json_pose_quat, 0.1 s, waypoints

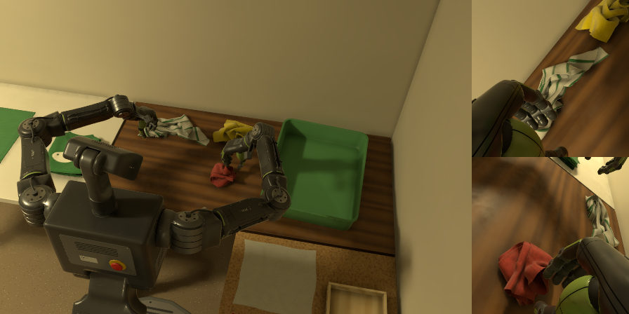R 548 -254 856, 1 -1 -100, 18 98 -1, 30, tips 15 25 124, 21 70 125, 4 69 125, -12 70 122, -27 72 109. L 593 93 920, 0 0 -100, -94 34 0, 36, tips 15 -22 124, 21 -72 125, 4 -72 125, -12 -73 121, -27 -74 109. Base. Camera -714 -482 2248, 68 12 -72, 19 -98 2
{"right": {"position": [0.548, -0.254, 0.856], "rotation": [0.004, 0.090, 0.996, -0.005], "gripper": 0.030, "thumb": [0.015, 0.025, 0.124], "index": [0.021, 0.070, 0.125], "middle": [0.004, 0.069, 0.125], "ring": [-0.012, 0.070, 0.122], "little": [-0.027, 0.072, 0.109]}, "left": {"position": [0.593, 0.093, 0.920], "rotation": [0.001, -0.576, 0.817, 0.001], "gripper": 0.036, "thumb": [0.015, -0.022, 0.124], "index": [0.021, -0.072, 0.125], "middle": [0.004, -0.072, 0.125], "ring": [-0.012, -0.073, 0.121], "little": [-0.027, -0.074, 0.109]}, "base": [0.000, 0.000, 0.000]}

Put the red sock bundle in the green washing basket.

{"right": {"position": [0.548, -0.248, 0.878], "rotation": [0.007, 0.213, 0.977, -0.002], "gripper": 0.096, "thumb": [0.015, -0.010, 0.124], "index": [0.021, 0.102, 0.125], "middle": [0.004, 0.106, 0.125], "ring": [-0.013, 0.102, 0.123], "little": [-0.028, 0.103, 0.103]}, "left": {"position": [0.593, 0.094, 0.920], "gripper": 0.035, "index": [0.021, -0.073, 0.125], "little": [-0.027, -0.075, 0.109]}, "base": [0.000, -0.001, 0.000]}
